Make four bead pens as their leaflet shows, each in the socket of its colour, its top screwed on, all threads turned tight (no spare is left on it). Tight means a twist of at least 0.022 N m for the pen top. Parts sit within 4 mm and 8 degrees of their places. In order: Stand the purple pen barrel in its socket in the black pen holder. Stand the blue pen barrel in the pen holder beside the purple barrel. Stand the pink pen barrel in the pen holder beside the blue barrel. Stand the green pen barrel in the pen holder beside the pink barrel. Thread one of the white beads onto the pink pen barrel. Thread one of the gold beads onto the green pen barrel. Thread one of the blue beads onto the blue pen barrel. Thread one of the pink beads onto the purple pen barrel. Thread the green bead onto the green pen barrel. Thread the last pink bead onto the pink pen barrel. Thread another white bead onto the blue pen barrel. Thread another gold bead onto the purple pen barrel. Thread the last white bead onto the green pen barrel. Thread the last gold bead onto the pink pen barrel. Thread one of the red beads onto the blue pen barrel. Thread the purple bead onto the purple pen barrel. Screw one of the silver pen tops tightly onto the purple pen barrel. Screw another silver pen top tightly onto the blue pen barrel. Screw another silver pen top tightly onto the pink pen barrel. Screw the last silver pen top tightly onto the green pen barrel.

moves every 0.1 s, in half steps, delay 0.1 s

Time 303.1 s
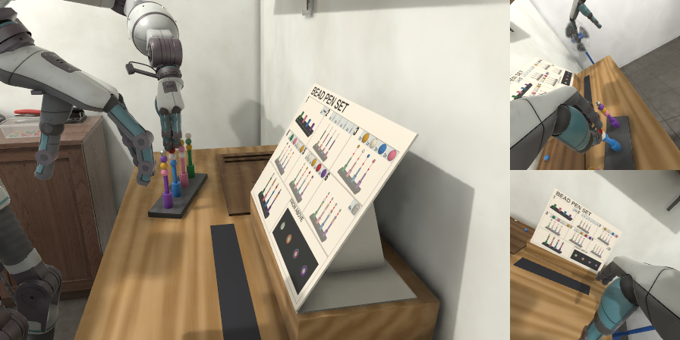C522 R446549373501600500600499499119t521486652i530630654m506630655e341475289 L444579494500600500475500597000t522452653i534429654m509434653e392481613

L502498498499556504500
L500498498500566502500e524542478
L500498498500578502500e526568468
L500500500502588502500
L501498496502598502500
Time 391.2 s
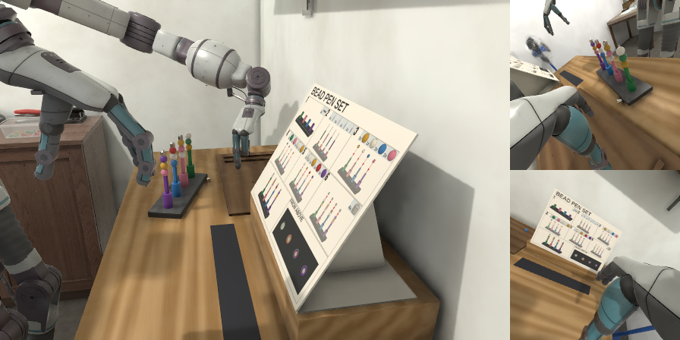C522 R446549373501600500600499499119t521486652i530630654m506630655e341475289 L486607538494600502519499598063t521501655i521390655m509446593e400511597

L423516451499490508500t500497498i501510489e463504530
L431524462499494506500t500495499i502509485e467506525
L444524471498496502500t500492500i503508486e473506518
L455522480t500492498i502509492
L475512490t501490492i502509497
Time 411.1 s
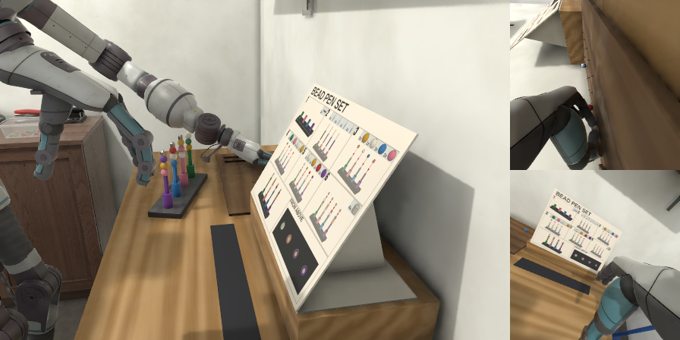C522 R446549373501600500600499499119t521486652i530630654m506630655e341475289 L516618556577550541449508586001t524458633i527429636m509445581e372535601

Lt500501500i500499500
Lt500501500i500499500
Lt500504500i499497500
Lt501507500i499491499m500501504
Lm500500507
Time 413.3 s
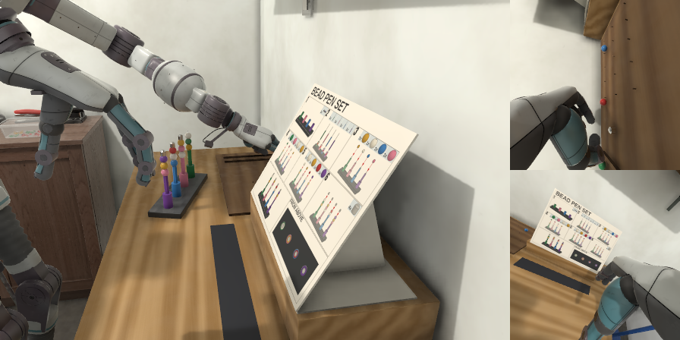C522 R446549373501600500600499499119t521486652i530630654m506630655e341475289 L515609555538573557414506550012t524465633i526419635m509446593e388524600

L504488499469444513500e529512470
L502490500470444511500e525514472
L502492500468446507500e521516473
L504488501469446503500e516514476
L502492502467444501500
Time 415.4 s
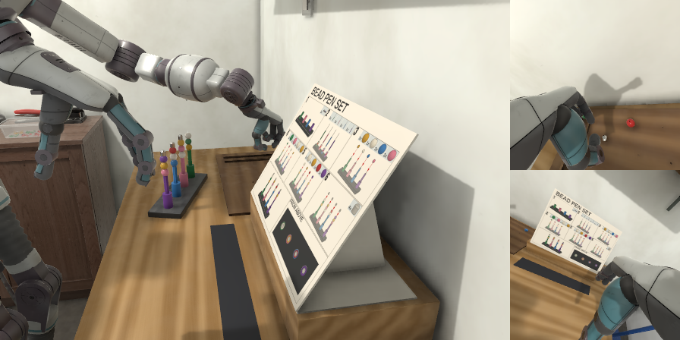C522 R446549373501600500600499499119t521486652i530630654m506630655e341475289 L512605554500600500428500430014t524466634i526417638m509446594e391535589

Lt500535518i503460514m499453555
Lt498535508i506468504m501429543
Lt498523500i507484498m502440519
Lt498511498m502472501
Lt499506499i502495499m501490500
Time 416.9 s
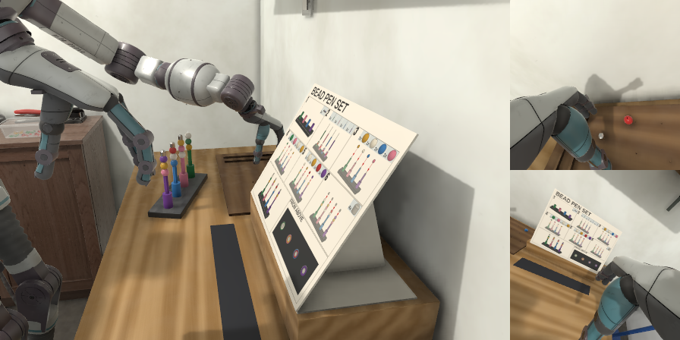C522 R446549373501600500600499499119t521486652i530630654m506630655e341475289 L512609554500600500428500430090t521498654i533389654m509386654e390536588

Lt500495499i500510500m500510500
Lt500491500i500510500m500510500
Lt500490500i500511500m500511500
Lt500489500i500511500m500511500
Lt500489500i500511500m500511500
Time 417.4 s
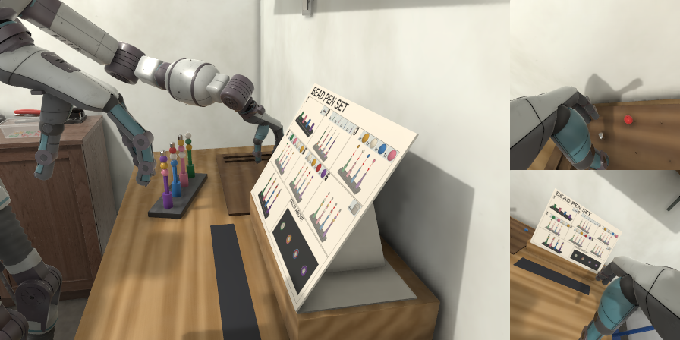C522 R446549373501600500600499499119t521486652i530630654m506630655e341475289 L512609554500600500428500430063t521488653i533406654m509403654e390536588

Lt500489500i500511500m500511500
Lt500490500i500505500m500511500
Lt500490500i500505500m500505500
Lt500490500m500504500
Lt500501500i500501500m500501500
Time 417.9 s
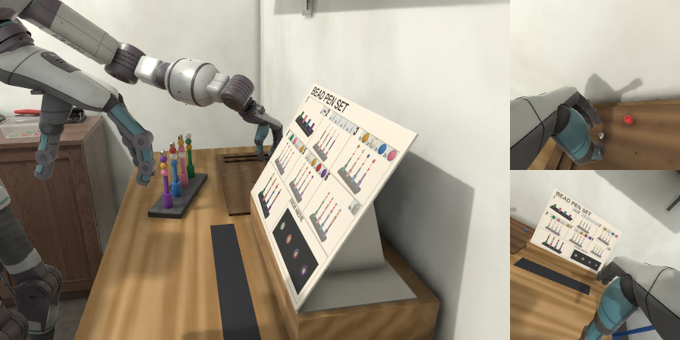C522 R446549373501600500600499499119t521486652i530630654m506630655e341475289 L512609554500600500428500430033t521471653i533418655m509418654e390536588

Lt500501500
Lt500498500i500501500m500501500
Lt500495500
Lt500494500
Lt500498500
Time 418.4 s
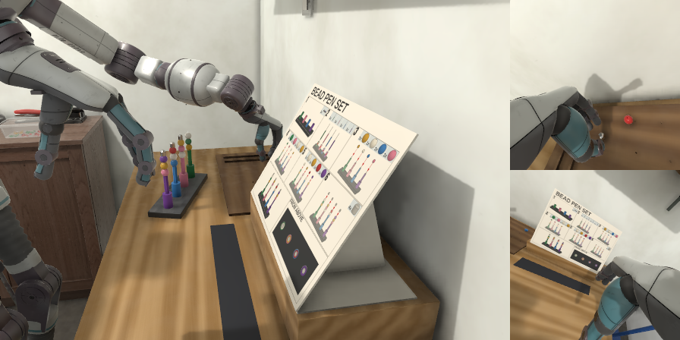C522 R446549373501600500600499499119t521486652i530630654m506630655e341475289 L512609554500600500428500430027t522467653i533420655m509420654e390536588

Lt500496499i500502499m500503499
Lt500499500i501500500m501500500
Lt500498500i500501500m501500500
L502512500t500496500i500502500m500501500
L502526502t499500500i500499500m500499500
L500532500t500501500
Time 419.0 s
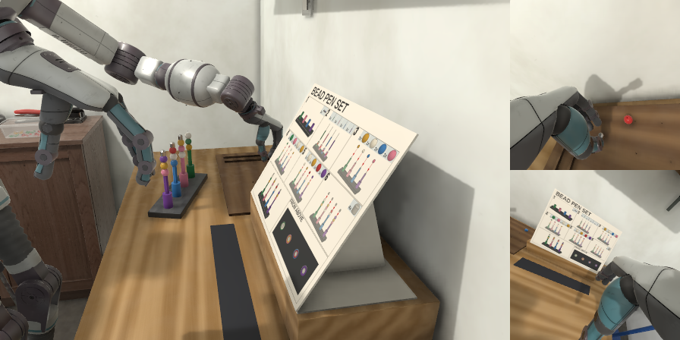C522 R446549373501600500600499499119t521486652i530630654m506630655e341475289 L512612554499600500428500430020t522462653i533422654m509421654e390537587

L500528500
L500518500
hold
hold
hold
Lt500497500i500503500m500504500
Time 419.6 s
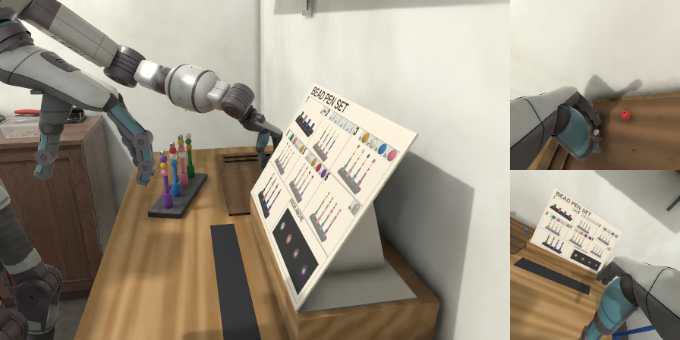C522 R446549373501600500600499499119t521486652i530630654m506630655e341475289 L512615554500600500428500430023t522464653i534420654m509420654e390539586

Lt500496500i500504500
Li500504500m500505500
Lt500496500i500504500m500505500
Li500504500m500505500
Lt500496500i500505500m500505500
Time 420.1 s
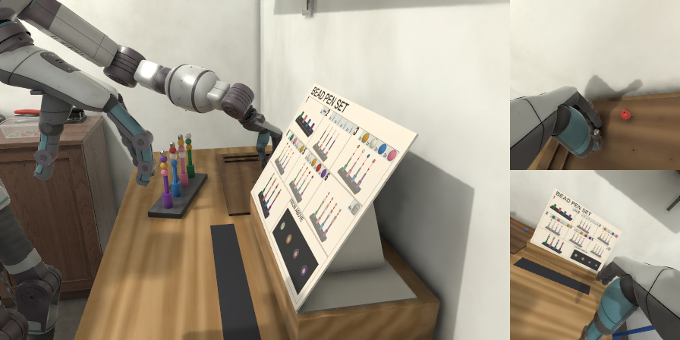C522 R446549373501600500600499499119t521486652i530630654m506630655e341475289 L512615554500600500428500430012t522459653i534426654m509427654e390539586

Lt500496500i500505500m500505500
Lt500496500i500505500m500505500
Lt500495500i500505500m500505500
Lt500499500i500501500m500501500
Lt500495498i499501499m499501499
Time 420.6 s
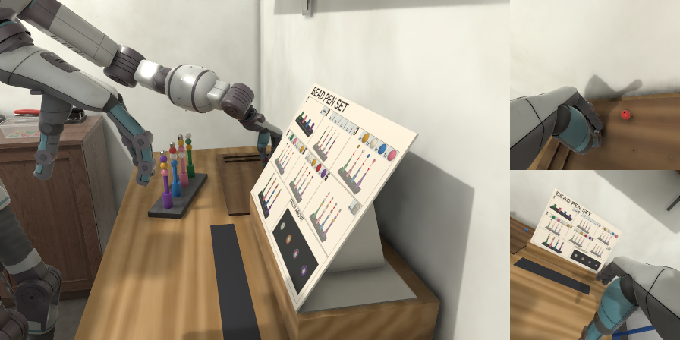C522 R446549373501600500600499499119t521486652i530630654m506630655e341475289 L512615554500600500428500430004t522457654i534432655m509433655e390539586

Lt500492497i499503498m499502498
Lt501490497i499504498m500503498
Lt501492498
Lt501492498i499505499m500503499
hold
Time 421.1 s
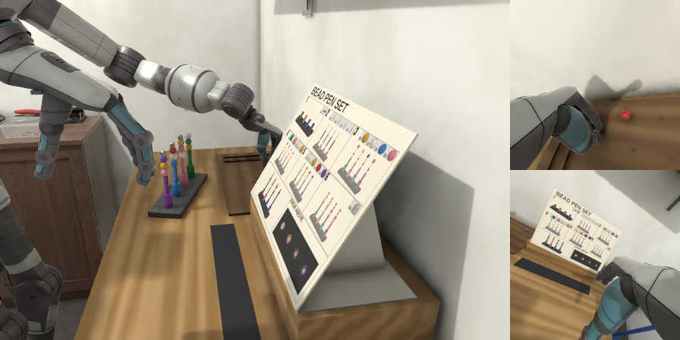C522 R446549373501600500600499499119t521486652i530630654m506630655e341475289 L512615554500600500428500430002t522454653i534431654m509433654e390539586

hold
hold
L500474500e502486512
L494444497e500476524
L473426490498500500500
L445432477498502502500
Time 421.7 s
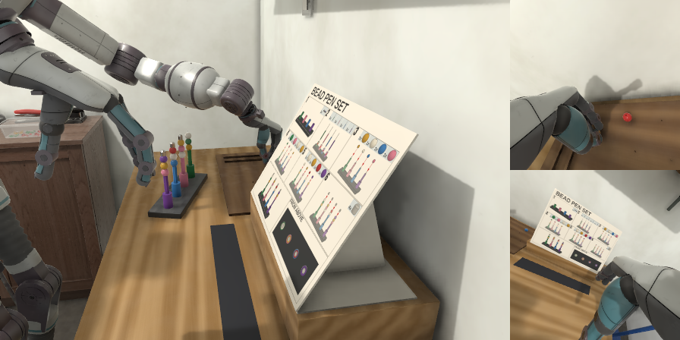C522 R446549373501600500600499499119t521486652i530630654m506630655e341475289 L512608554500600500428500430001t521454653i534432655m509434654e389535590

L424440469
L417444464
L411452461500502502500e464484537
L411452461e466482533
L411452463e469482529
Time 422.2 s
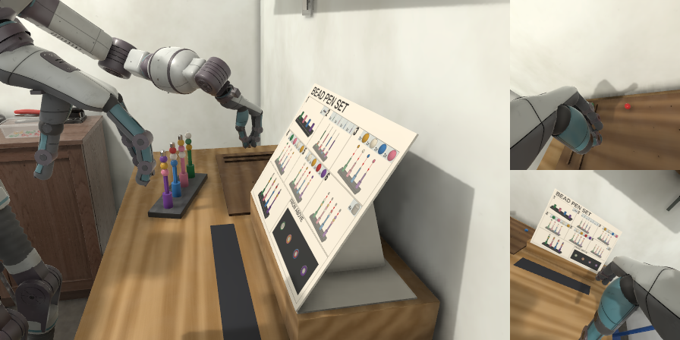C522 R446549373501600500600499499119t521486652i530630654m506630655e341475289 L491593545501600500427500431001t521454653i534432655m509434654e379532600

L411452463t501492498i499506498m500504499e471486526
L411452463499502504500e476488524
L411452461e478488521
L411450461e481488517
L413450463500502502500e484490514
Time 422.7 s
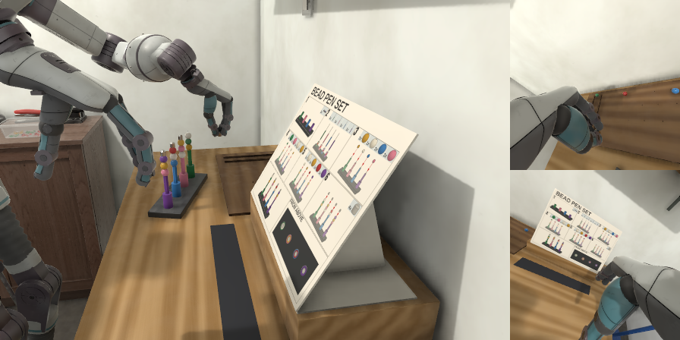C522 R446549373501600500600499499119t521486652i530630654m506630655e341475289 L468580535501600499426500432001t521455653i534433655m509434654e372528607

L413456463e486494510
L422464467e491498507
L449488477
L474518488
L493522495
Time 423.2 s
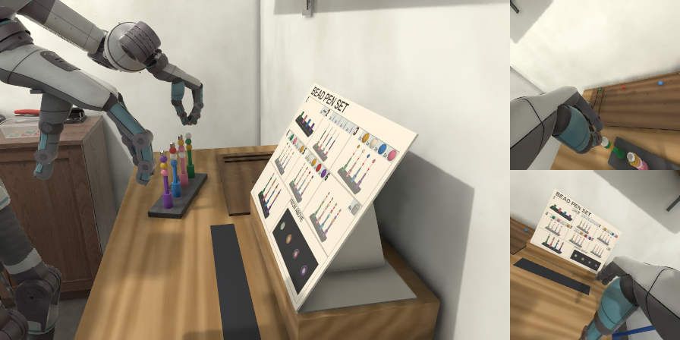C522 R446549373501600500600499499119t521486652i530630654m506630655e341475289 L449572528501600499426500433001t521455653i534433655m509434654e368528608

hold
L500500500500500502500
hold
hold
L500506502
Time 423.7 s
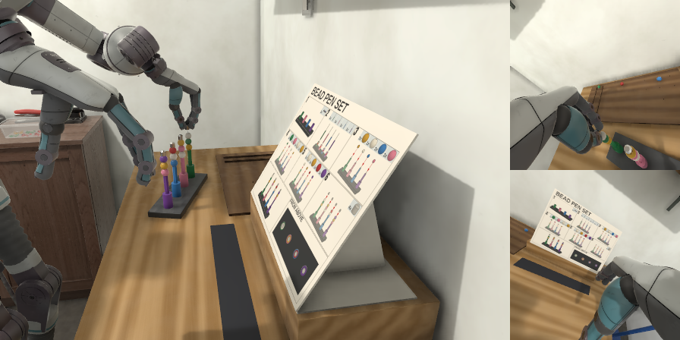C522 R446549373501600500600499499119t521486652i530630654m506630655e341475289 L449574528499600499426499433001t521455653i534433655m509434654e368528608

L502512502
L500514502
L500512500
hold
hold
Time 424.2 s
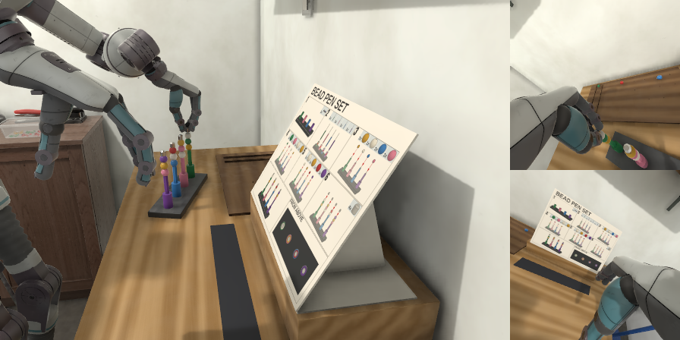C522 R446549373501600500600499499119t521486652i530630654m506630655e341475289 L449577528499600499426499433001t521455653i534433655m509434654e368529608

Lt502491497i498505498
hold
L500502500502506500500t502490497m499504498
L500502500502528500500t502489497i498506498
L500502500500552500500
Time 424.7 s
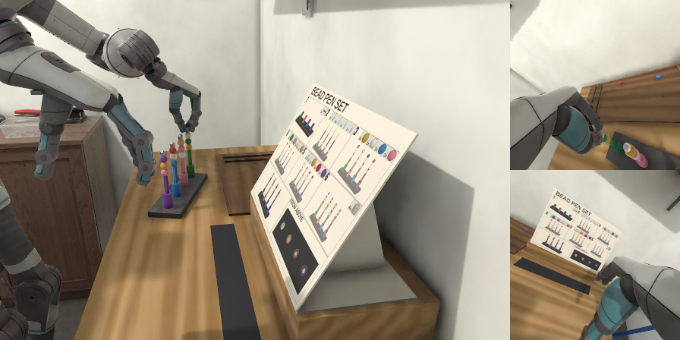C522 R446549373501600500600499499119t521486652i530630654m506630655e341475289 L449577528499600500421499439001t522455653i533432655m509435654e367527609

L499502504498572500500
L497502504498584500500i499507497e447402566
L499502504498590500500
L501502504496590499500
L502502502496586499500
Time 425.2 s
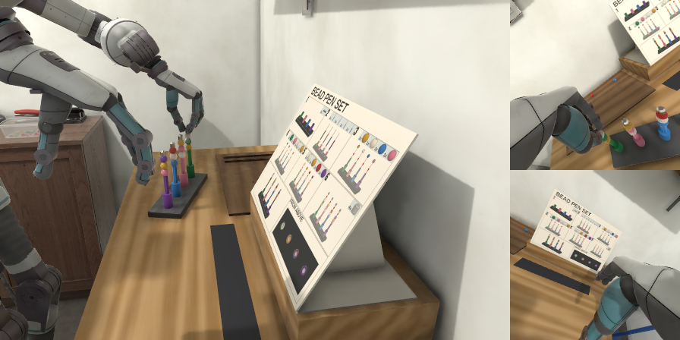C522 R446549373501600500600499499119t521486652i530630654m506630655e341475289 L449577528499600502400499508000t522454653i534432654m509435654e356506623

L502500502496580501500
L502502502496574501500
L503502505496568501500
L502500502496564499500
L502502502498564500500e518480501
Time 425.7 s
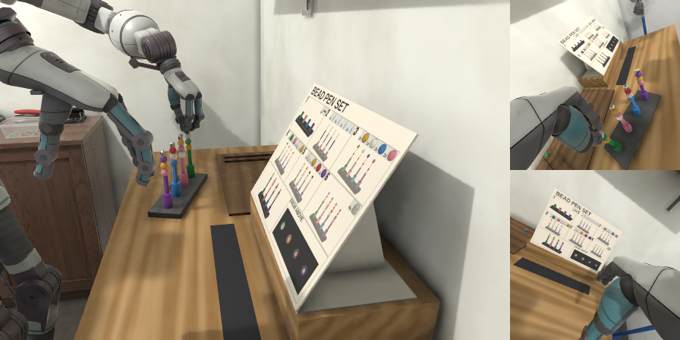C522 R446549373501600500600499499119t521486652i530630654m506630655e341475289 L449577528499600501426499567000t522454653i534432654m509435654e354496627

L504502503498564502500
L504500501498564502500
L502500498498568502500
L502502498500574502500
L502502498500580502500
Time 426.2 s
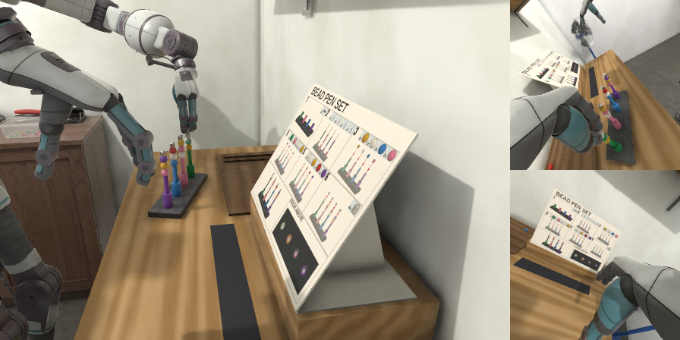C522 R446549373501600500600499499119t521486652i530630654m506630655e341475289 L449577528500600500477500597000t522454653i534432654m509435654e362498624

L504500499500584502500
L502502498499588504500
L503502496501590504500e581532452
L503500496502590502500
L502500498502590502500t501489497
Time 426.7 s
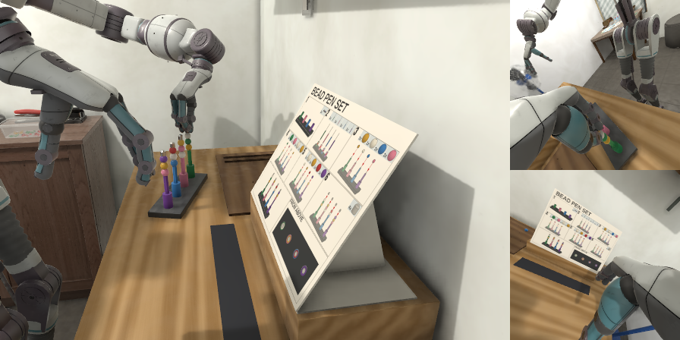C522 R446549373501600500600499499119t521486652i530630654m506630655e341475289 L450577528501600499553501585000t522454653i534432654m509435654e379506614

L500502498504590503500e577516448
L500500498504588503500e577500452
L500500498504588501500
L500502498504588501500e562494455
L501502496502590500500e565464460
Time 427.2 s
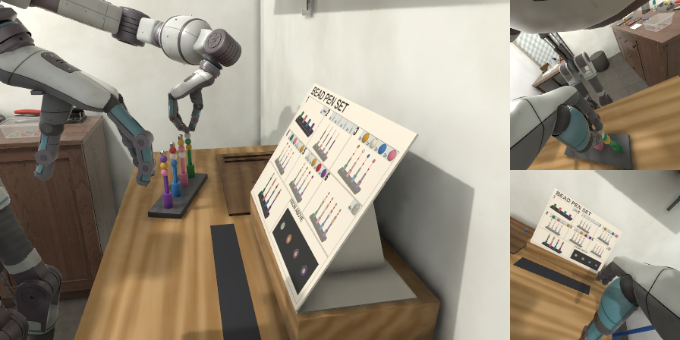C522 R446549373501600500600499499119t521486652i530630654m506630655e341475289 L450577528500600499598500522000t522454653i534432654m509435654e396507603

L501500496502590500500e570430467
L500500498504584501500e568416471
L500502500504576501500e557418473
L500500500502552500500e538438480
L500500500502524502500
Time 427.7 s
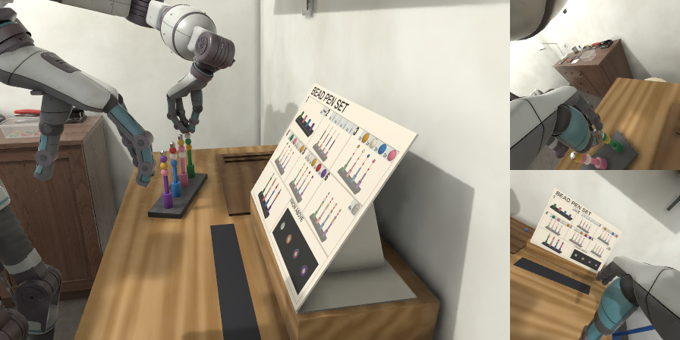C522 R446549372501600500600499499119t521486652i530630654m506630655e341475289 L450577527500600499590500455000t522454653i534432654m509435654e410489596

hold
hold
hold
Lt500490497
Lt500495498i499503499m500501499
L500502502500498500500t501500500i500499500m500499500
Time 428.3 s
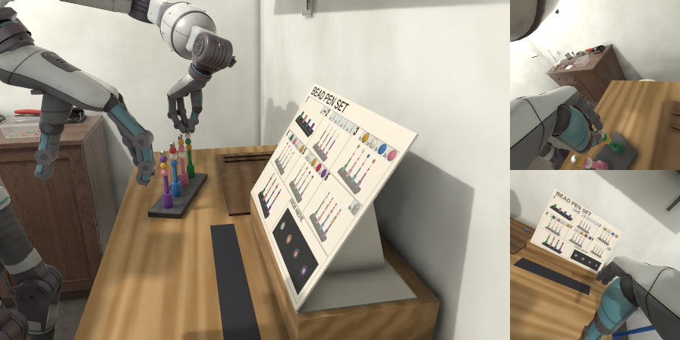C522 R446549373501600500600499499119t521486652i530630654m506630655e341475289 L450577527499600500588501453000t521454653i534432654m509435654e411488595

L502502502t500501500
L502502500500496500500
Lt500501500i500499500m500499500
L500502500500492500500t500501500i500498500m500498500
L502502502500466498500t500505500i500494500m500493500
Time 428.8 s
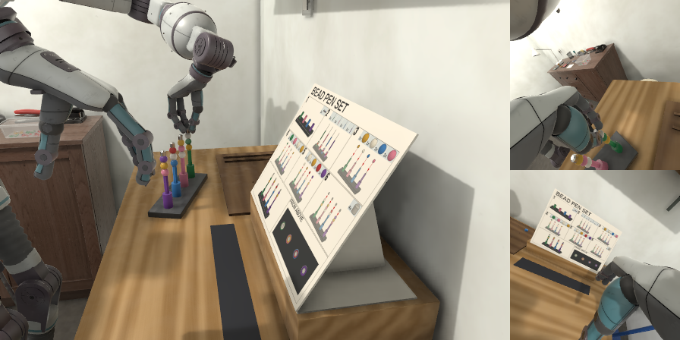C522 R446549373501600500600499499119t521486652i530630654m506630655e341475289 L450577527499600500589501455004t522456653i534430655m508433654e411489596

L502502502500438498500t500508500i500490500m500486500
L501502504500414500500m500489500e467506531
L499502504498402502500t500503500i500496500m500495501
L501500504498396500500i499500500e443500551
L499500504498396500500t500499500
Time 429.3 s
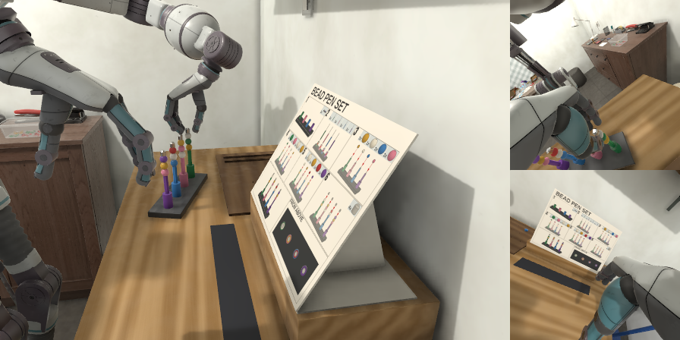C522 R446549373501600500600499499119t521486652i530630654m506630655e341475289 L450577528499600501598500520023t521464653i534420654m509420654e402490604

L499498504498396500500i500501500
L497498504496396499500e415490561
L497500504496394497500
L497500504496394497500
L496500501496398497500e409478550
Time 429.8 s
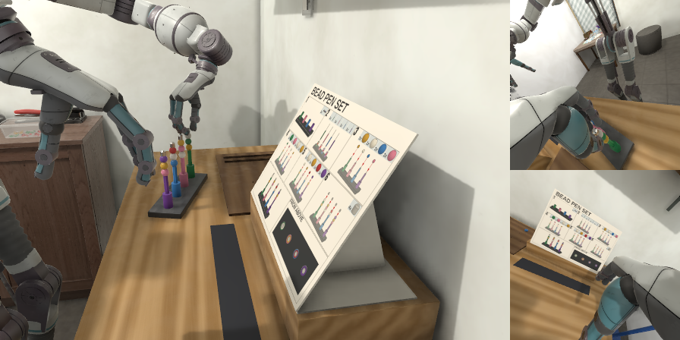C522 R446549373501600500600499499119t521486652i530630654m506630655e341475289 L450577529499600502541499591021t521463653i534421654m509421655e381488618

L498498500496402497500
L498498500496414497500
L496500499498428498500
L498500500498436498500
L498500500498440498500
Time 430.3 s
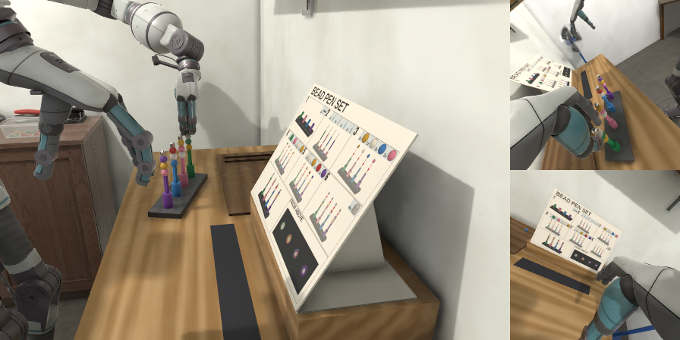C522 R446549373501600500600499499119t521486652i530630654m506630655e341475289 L449578529498600501465498594021t521463653i534421654m509421655e365483626

L496500497498444498500
L496500497499446496500
L498498498501446496500e473518506
L498500498500444498500
L498500498500440498500
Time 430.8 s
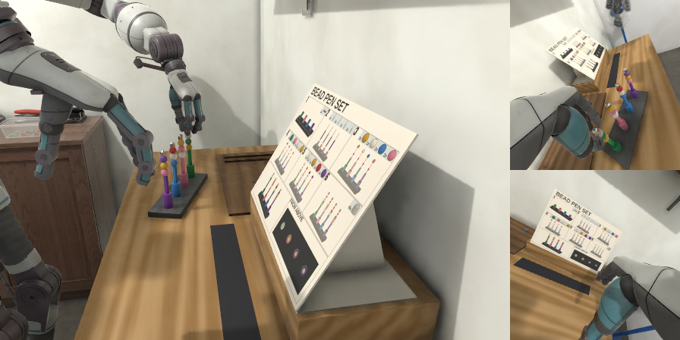C522 R446549373501600500600499499119t521486652i530630654m506630655e341475289 L449578529498600500424499565021t521463653i534421654m509421655e359485627

L500498498500440498500
L500500498500436498500
L500500498500426498500
L501500496502416498500
L501500496502406498500
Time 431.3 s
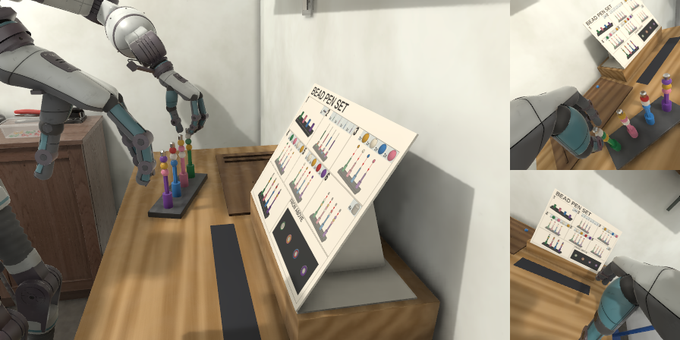C522 R446549373501600500600499499119t521486652i530630654m506630655e341475289 L448578528498600499401498510021t521463653i534421654m509421655e362493625

L501500494502400498500
L501500494504406499500e580572444
L503500496504418501500e580554444
L500500498504448501500
hold
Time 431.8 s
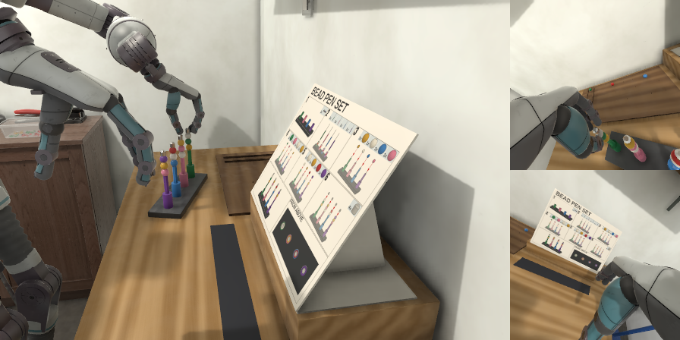C522 R446549373501600500600499499119t521486652i530630654m506630655e341475289 L449578528499600498423498436021t521463653i534421654m509421655e378507614

hold
L500500500
L500500498502500500500t500499500i500501500m501502500
Lt500495500i500504500m501505500
L502500500500502500500i500505500m500506500
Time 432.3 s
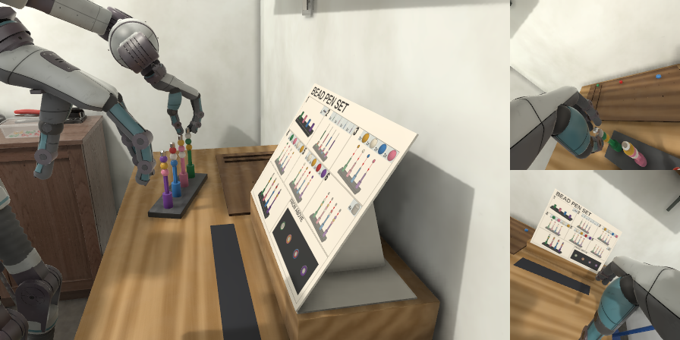C522 R446549373501600500600499499119t521486652i530630654m506630655e341475289 L448578527499600500426499433020t521462653i534422654m509422655e379508613

L502500500500504500500t500495500i500505500m500506500
Lt500496500i500505500m500506500
L498500500500504500500t500496500i500505500m500506500
L498500502500506500500t500496500i500505500m500506500
L500500502500530500500t499500500m500501499
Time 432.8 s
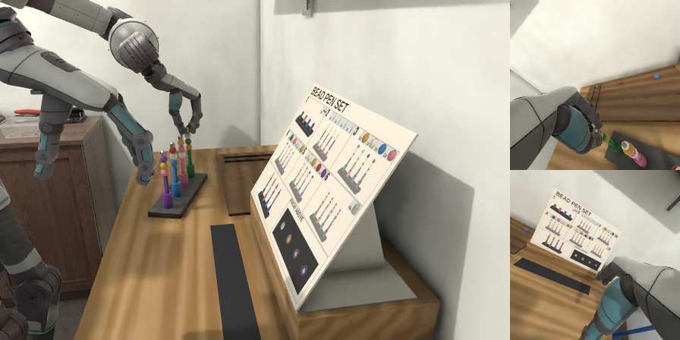C522 R446549373501600500600499499119t521486652i530630654m506630655e341475289 L449578527499600500423499436005t522456654i534430655m509431655e378508614

L500502500500560500500t500495498i499502499m500502498e455452539
L499500504500584500500t501490497i499503499m499503498
L497500506498596500500t501487496i499504498m499505498
L497500506498598500500
L499498504496592499500i498506498m500506498
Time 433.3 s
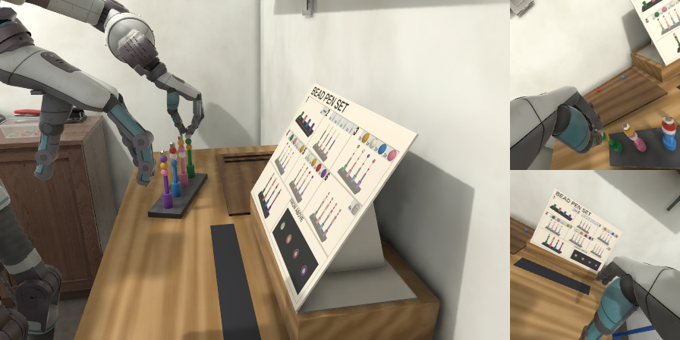C522 R446549373501600500600499499119t521486652i530630654m506630655e341475289 L448578528499600501400499494001t522453653i534431655m509433654e364494624

L502498502496582499500
L502498502496570501500
L502498502496562501500i499506498e490468509
L502498502496560501500
L504498503498558500500
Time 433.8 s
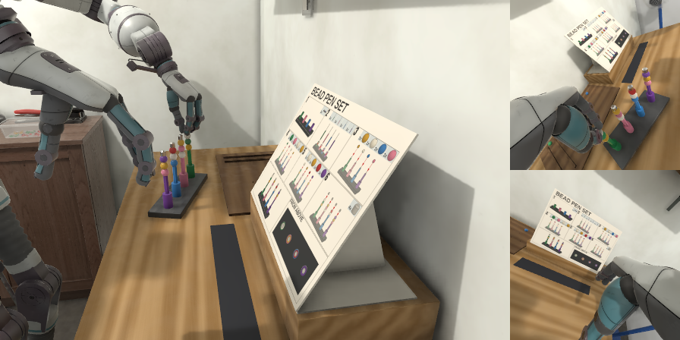C522 R446549373501600500600499499119t521486652i530630654m506630655e341475289 L448578528499600501418499557000t523453653i534430655m509434654e359485627

L504500503498556500500e517484497
L504498501498554502500
L504498501498554502500
L502500498498558502500
L502500500498562502500
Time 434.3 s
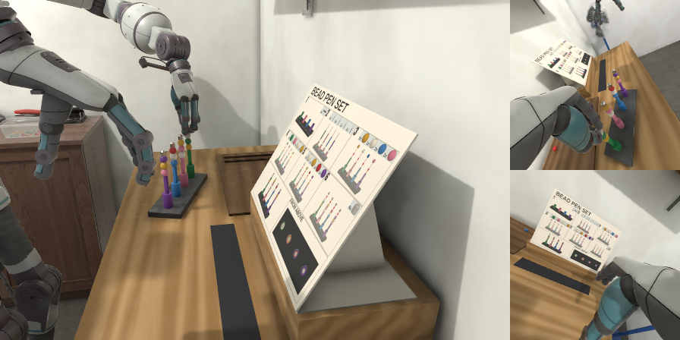C522 R446549373501600500600499499119t521486652i530630654m506630655e341475289 L449578529500600500456500590000t523453653i534431655m509435654e364484626

L502500500500566502500e548506481
L502500498500576502500
L504498499502590502500
L503500496502600502500e589522454
L503500496502604502500
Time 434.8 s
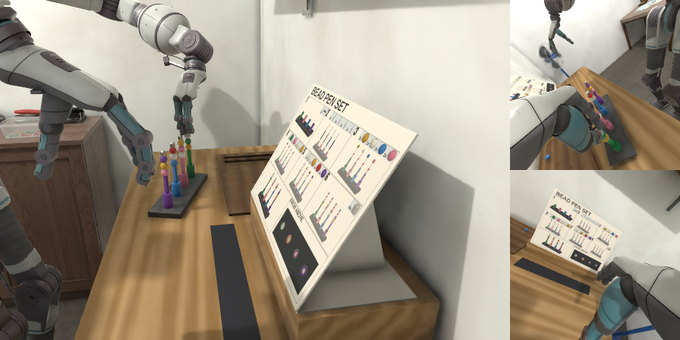C522 R446549373501600500600499499119t521486652i530630654m506630655e341475289 L449578529501600500524500597000t523453653i534430655m509435654e380488619

L505500497501604504500
L503498496501604504500e593510438
L503498494504604503500
L503498496504606501500
L501498496504606501500e570496443
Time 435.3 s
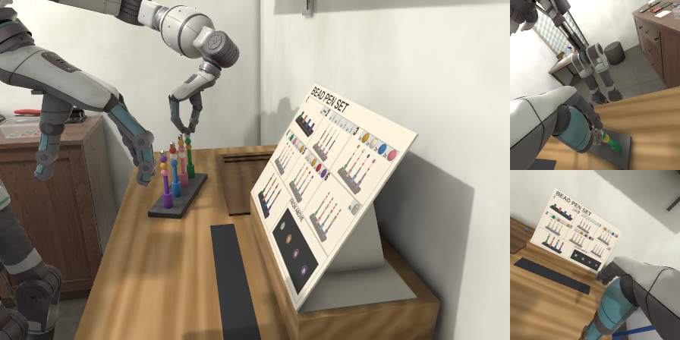C522 R446549373501600500600499499119t521486652i530630654m506630655e341475289 L450578528500600498592501538000t523453653i534431655m509435654e401491605

L501498496504604501500
L499498496504596501500
L498500498504584501500e536490467
L500500500504554501500
L500498498
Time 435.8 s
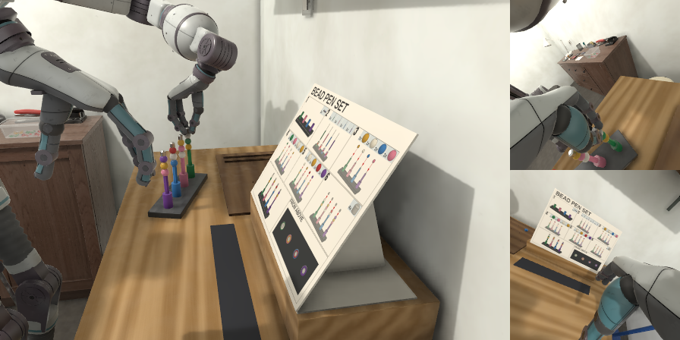C522 R446549373501600500600499499119t521486652i530630654m506630655e341475289 L450578528499600499590500457000t523453653i534430655m509435654e411488596

L500500500502506500500
hold
hold
L498500500500498498500
L498500500500496498500t499493497i499503498m500501498
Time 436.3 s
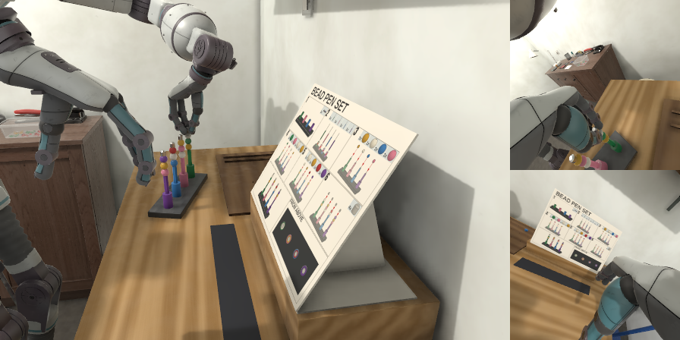C522 R446549373501600500600499499119t521486652i530630654m506630655e341475289 L450578528499600500588501453000t523453653i534430655m509435654e411488595

L500500500500496500500t499502499i499497499m500494500
Lt499509501i500492500m500488501
L500498500500498500500t498510501i500492500m500488501
L500498500500492500500t499508501i500494500m500489501
L500500500500466500500m500496500
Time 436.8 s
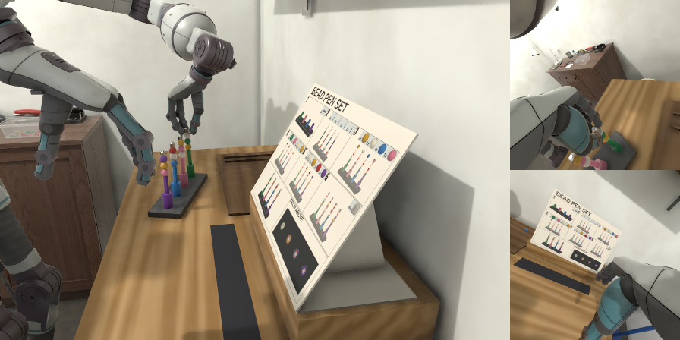C522 R446549373501600500600499499119t521486652i530630654m506630655e341475289 L450578528500600500590500455018t521461653i534422654m509423654e411489596

L502502502500438500500t500501500i500499500
L501502504500414500500i500501500m500501500e467506531
L501500504500402500500m500501500
L499500504498396500500m500501500e441500549
L497500504498396500500
